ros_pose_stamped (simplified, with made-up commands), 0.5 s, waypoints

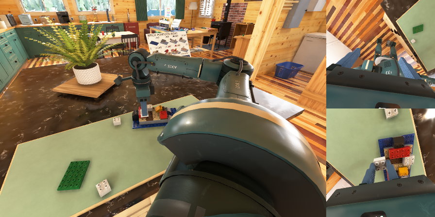R 356 -484 106, 0 1 -100, 62 -79 -1, 31. L 312 164 487, 0 0 -100, 0 -100 0, 110. Base. Head -64 35. Camera 68 -79 459, 36 -73 -57, -90 -44 0
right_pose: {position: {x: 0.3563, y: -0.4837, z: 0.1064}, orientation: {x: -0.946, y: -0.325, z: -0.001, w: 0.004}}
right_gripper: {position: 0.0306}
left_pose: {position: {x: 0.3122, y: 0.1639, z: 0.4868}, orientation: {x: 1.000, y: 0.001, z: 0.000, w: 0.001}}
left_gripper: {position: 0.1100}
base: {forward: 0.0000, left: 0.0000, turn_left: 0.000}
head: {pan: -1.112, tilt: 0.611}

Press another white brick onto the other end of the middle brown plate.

right_pose: {position: {x: 0.3543, y: -0.5215, z: 0.0930}, orientation: {x: -0.956, y: -0.293, z: 0.001, w: -0.001}}
right_gripper: {position: 0.0000}
left_pose: {position: {x: 0.3122, y: 0.1641, z: 0.4865}, orientation: {x: 1.000, y: 0.001, z: 0.000, w: 0.001}}
